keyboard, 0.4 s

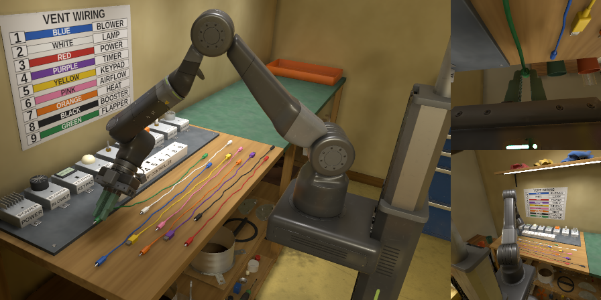R -288 620 845, -33 66 -67, 89 -1 -45, 12. Base. Camera 695, 3 43 90, 100 -7 0

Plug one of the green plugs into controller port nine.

> d29 r42 w73 i13 e1 l7 x12
